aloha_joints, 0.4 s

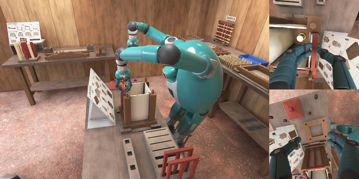R joints 89 90 -46 124 113 -102 -111, 357 -280 291, 0 1 -100, -99 15 0, 73, tips 0 -46 146, 12 45 146, -12 45 146. L joints 125 53 -102 94 -63 74 60, 491 102 224, -2 -2 -100, 100 2 -2, 7, tips 0 13 145, 12 -11 146, -12 -11 146. Torso joints 457. Base. Camera 599 964 766, -17 -83 -53, -98 20 -1
[2.189, 0.921, -1.787, 1.638, -1.096, 1.296, 1.051, 0.06, 0.000, 0.013, 0.145, 0.012, -0.011, 0.146, -0.012, -0.011, 0.146, 1.545, 1.566, -0.799, 2.171, 1.970, -1.780, -1.929, 0.58, 0.000, -0.046, 0.146, 0.012, 0.045, 0.146, -0.012, 0.045, 0.146, 0.457, 0.000, 0.000, 0.000]

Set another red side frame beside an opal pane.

[2.207, 0.930, -1.776, 1.632, -1.081, 1.321, 1.044, 0.08, 0.000, 0.015, 0.145, 0.012, -0.013, 0.146, -0.012, -0.014, 0.146, 1.545, 1.567, -0.798, 2.172, 1.970, -1.780, -1.929, 0.58, 0.000, -0.046, 0.145, 0.012, 0.045, 0.146, -0.012, 0.045, 0.146, 0.457, 0.000, 0.000, 0.000]
